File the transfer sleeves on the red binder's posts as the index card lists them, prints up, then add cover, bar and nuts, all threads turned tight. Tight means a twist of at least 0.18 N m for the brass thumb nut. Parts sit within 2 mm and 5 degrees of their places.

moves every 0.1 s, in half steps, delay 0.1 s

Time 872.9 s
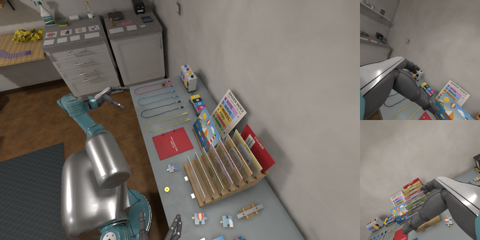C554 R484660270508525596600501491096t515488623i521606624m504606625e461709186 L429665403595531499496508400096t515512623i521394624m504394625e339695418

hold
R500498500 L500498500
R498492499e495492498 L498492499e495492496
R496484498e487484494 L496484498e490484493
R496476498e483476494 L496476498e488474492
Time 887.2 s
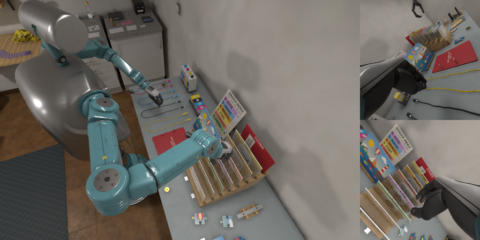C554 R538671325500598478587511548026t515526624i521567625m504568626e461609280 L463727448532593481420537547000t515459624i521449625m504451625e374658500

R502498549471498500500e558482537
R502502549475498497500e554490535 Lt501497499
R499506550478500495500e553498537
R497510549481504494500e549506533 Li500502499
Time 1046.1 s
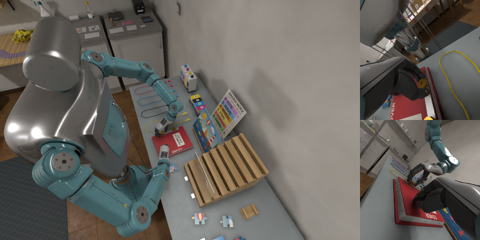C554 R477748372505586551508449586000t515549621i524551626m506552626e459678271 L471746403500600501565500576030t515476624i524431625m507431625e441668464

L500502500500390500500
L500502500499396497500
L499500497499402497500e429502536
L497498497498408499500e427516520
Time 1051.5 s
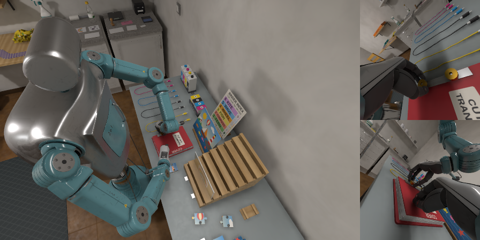C554 R477748372504586551508449586000t515549621i524551626m506553626e459678271 L471746403499600500570500429018t515470624i524438625m506437625e462663438

L496498498500502500500t499487496i499504498m500505498
L496498498501496498500t500495499i500502500m500502500
L496500498501454498500t500501500i500499500m500499500
L496500498500410500500t500501500i500499500m500499500
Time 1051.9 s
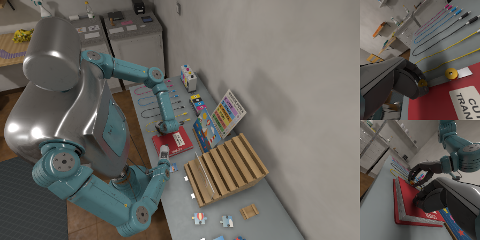C554 R477748372505586551508449586000t515549621i524551626m506553626e459678271 L471746403500600500578500437020t515472624i524437625m506436625e461664439

L498500499500388500500t500501500i500498500m500498500
L500500500500384500500t500501500i500498500m500497500
L500502500500384500500t501502500i500496500m500497500e461508561
L500502500500386500500t501503500i500497500
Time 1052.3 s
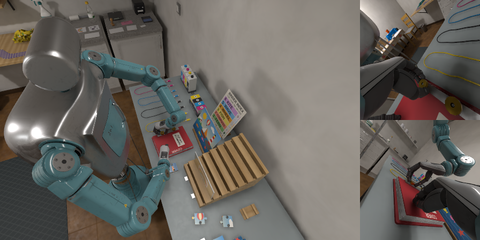C554 R477748372505586551508449586000t515549621i524551626m506553626e459678271 L470746403500600500599500514025t515474624i524435625m506433625e454667449

L502500501500386500500t500502500
L500500500498386499500i500498500m500499500
L500500500498386499500m500499500e428498573
L500500500498386499500m500499500
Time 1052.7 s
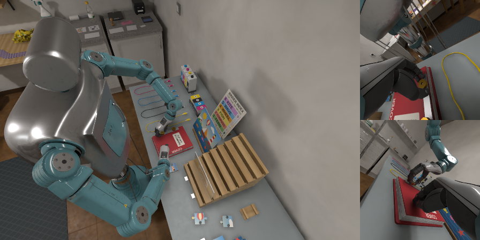C554 R477748372505586551508449586000t515549621i524551626m506553626e459678271 L470746403500600501556500583029t515476624i524432625m506432625e441667464

L500500500500390500500i500499500
L500502500500394500500m501499500
L499502497499400497500e428504533
L498500495499404497500e411530517
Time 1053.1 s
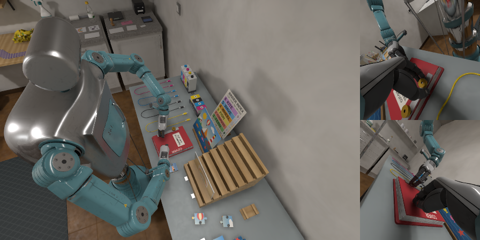C554 R477748372505586551508449586000t515549621i524551626m506553626e459678271 L470746404499600501482499598030t515476624i524431625m507431625e426666474

L498498495498406499500e399552496
L500500500498404499500
L502502501501402498500
L503500497501396498500
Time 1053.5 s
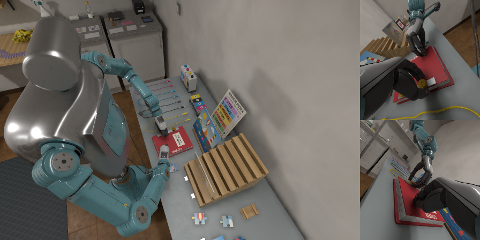C554 R477748372505586551508449586000t515549621i524551626m506553626e459678271 L470746403499600500424499565030t515476624i524431625m507431625e407677471

L503500499501388498500
L501500503503384499500
L501500503503384499500
L501500503503384499500
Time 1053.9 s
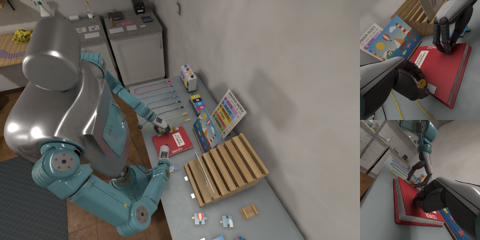C554 R477748372505586551508449586000t515549621i524551626m506553626e459678271 L470746403500600499401499490030t515476624i524431625m507431625e390694448

L500502500504390502500e490544357
L498500499504428502500
hold
hold
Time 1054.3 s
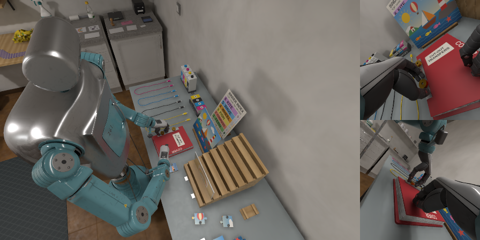C554 R477748372504586551508449586000t515549621i524551626m506553626e459678271 L470746403500600500419500441030t515476624i524431625m507430625e388699429

hold
hold
hold
Lt500497500i500502500m500502500
Lt500495500i500504500m500505500
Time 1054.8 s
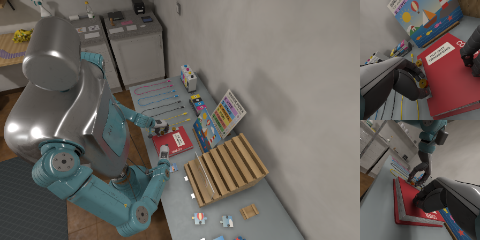C554 R477748372505586551508449586000t515549621i524551626m506553626e459678271 L470746403500600500419500442030t515476624i524431625m507431625e388699429

hold
L503502499t500496500i500504500m500505500
Lt500501500i500504500m500504500
Lt500498499i499500500m500501500
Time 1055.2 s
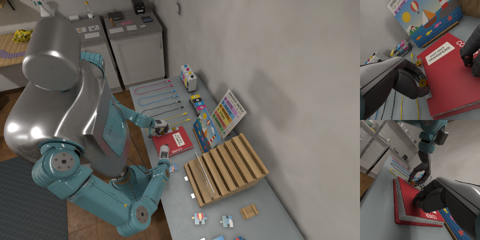C554 R477748372505586551508449586000t515549621i524551626m506553626e459678271 L470746403500600500419500442021t515472624i524435625m507436625e388700428

L500500500t501491497i499502499m499502498
Lt502484495i499504498m499505497
L500500500500506500500t502484495i499506498m499506497
L502500501500546500500t501485496e502488564
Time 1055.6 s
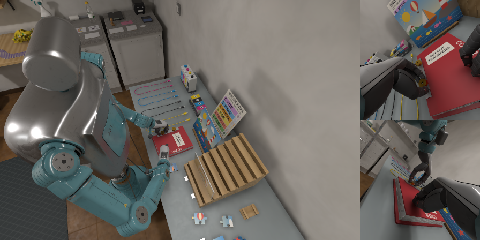C554 R477748372505586551508449586000t515549621i524551626m506553626e459678271 L470746403500600500418500443018t515470623i524436625m506437624e388699429

L502500501500588500500m500506498
L502500501500610500500t501486496i499507498
L502500501498614499500e550430648
L501500498497616501500
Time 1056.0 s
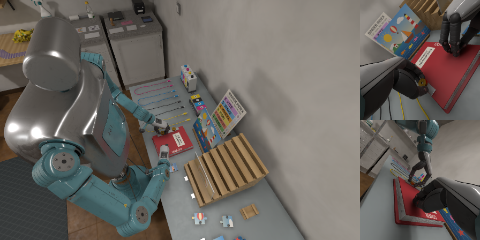C554 R477748372505586551508449586000t515549621i524551626m506553626e459678271 L470746403500600501401500510018t515469623i523436625m506437624e393690456

L501500498497616501500
L501500498497608501500
L500500500499598502500
L500500500499592502500
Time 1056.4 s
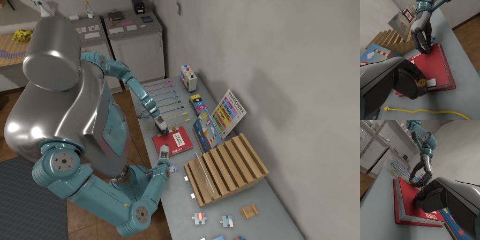C554 R477748372505586551508449586000t515549621i524551626m506553626e459678271 L470746403500600501437499577018t515469623i523436624m506437624e412674474

L500500500499590502500
L500500500499590502500
L500500500499596502500
L498500499499606502500
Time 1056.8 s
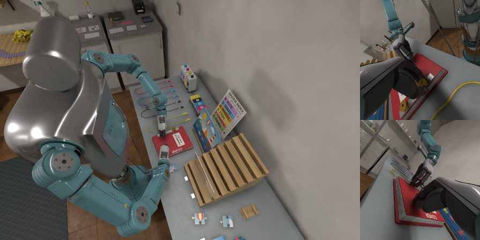C554 R477748372505586551508449586000t515549621i524551626m506553626e459678271 L471746403500600501497499600018t515469623i523436625m506437624e428667473

L498500499499612502500t500487496
L498500499499614502500
L498500499499614502500
L498500499499616502500e574498428
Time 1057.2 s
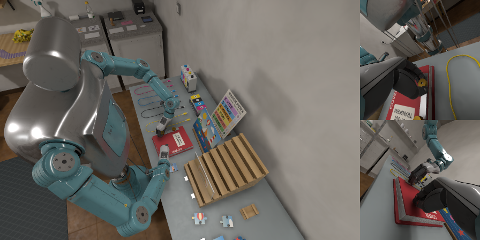C554 R477748372505586551508449586000t515549621i524551626m506553626e459678271 L471746403500600500571500571018t515469624i523436624m506437625e443669461

L498500499502616501500
L498500499502616501500
L496500498500614500500e551484435
L497500501500614500500
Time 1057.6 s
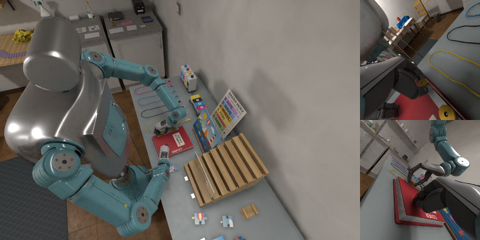C554 R477748372505586551508449586000t515549621i524551626m506553626e459678271 L471746403499600499600501496018t515470624i523437624m506437624e456667446

L497500501501616498500
L497500501501610498500
L497500501500574500500e517488477
L499500502502532501500
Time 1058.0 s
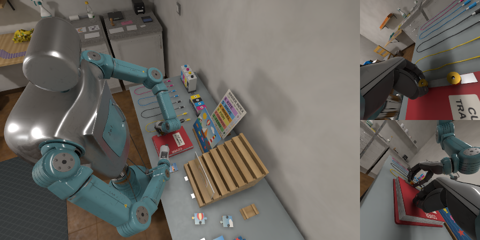C554 R477748372505586551508449586000t515549621i524551626m506553626e459678271 L471746403499600500573500431018t515470624i523437624m506437624e461664438

Lt500485496i500505499
hold
hold
L497500501499500497500t500492498i499502499m500503499
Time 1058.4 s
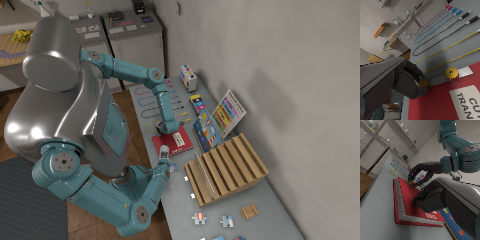C554 R477748372505586551508449586000t515549621i524551626m506553626e459678271 L471746403499600501570501429018t514470624i524437625m506437624e462664438

L497500501499494497500t500499500i499500500m500501500
L499500502500454500500t500501500i500499500m500499500
L499502502500410500500t500501500i500498500m500498500
L500502500498388499500t501501500i500497500m500498500
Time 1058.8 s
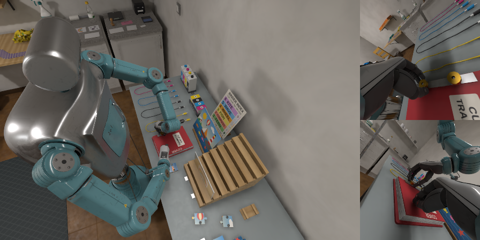C554 R477748372505586551508449586000t515549621i524551626m506553626e459678271 L470746403499600500589501454022t513473624i524436625m506436625e459665440

L500502500499384497500t501501500i500497500m500497500
L500502500500384500500t501502499i500499500e460508563
L500502500500384500500
L502500501500384500500
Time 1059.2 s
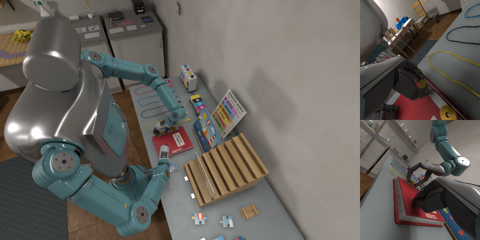C554 R477748372505586551508449586000t515549621i524551626m506553626e459678271 L470746403499600501594500535026t514475624i523433625m506433625e451667453

L502500501498384499500t500501500i500499500m500498500
L500500500498386499500i500498501e428496573
L500502500501386498500
L500500500501388498500t501500501i500498501m500499501
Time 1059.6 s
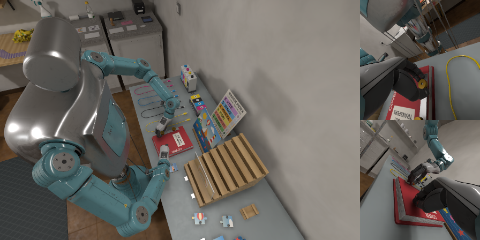C554 R477748372505586551508449586000t515549621i524551626m506553626e459678271 L470746403499600501538499592029t514476624i523432626m506431625e437667468

L500500500499390497500i500499500
L501500498498396499500m500499500e423506535
L500500496496402498500e408534513
L500500496499404497500e398552493
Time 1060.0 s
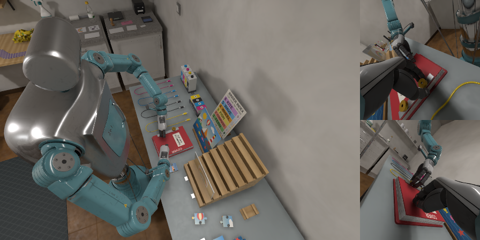C554 R477748372505586551508449586000t515549621i524551626m506553626e459678271 L470746403499600501464499593030t515476624i523431626m506430625e421669475

L500498500501404498500
L503498499501402498500
L503500497499396497500e401580429
L503500499502388496500
